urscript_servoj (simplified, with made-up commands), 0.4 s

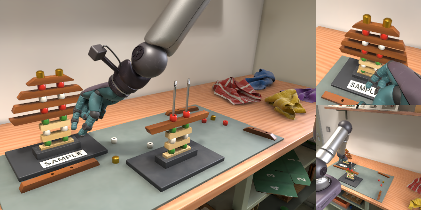R joints -5 60 26 97 15 -20 5, 582 304 125, 0 51 -86, 100 -2 -1, 16, tips 15 25 124, 15 69 126, 6 44 74, -10 40 66, -22 39 60. Torso joints 853. Base. Camera 29 537 394, 71 -62 -33, -64 -77 4
servoj([-0.0864, 1.0515, 0.4498, 1.7007, 0.2614, -0.3552, 0.0821])
rq_move(211)
set_thumb([0.015, 0.025, 0.124])
set_index([0.015, 0.069, 0.126])
set_middle([0.006, 0.044, 0.074])
set_ring([-0.010, 0.040, 0.066])
set_little([-0.022, 0.039, 0.060])
set_torso([0.853])
set_base([0.000, 0.000, 0.0000])

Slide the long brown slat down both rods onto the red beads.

servoj([-0.0510, 1.2549, 0.4869, 1.6057, 0.1235, -0.4264, 0.0803])
rq_move(212)
set_middle([0.006, 0.043, 0.074])
set_little([-0.021, 0.039, 0.059])
set_base([0.000, 0.000, -0.0001])
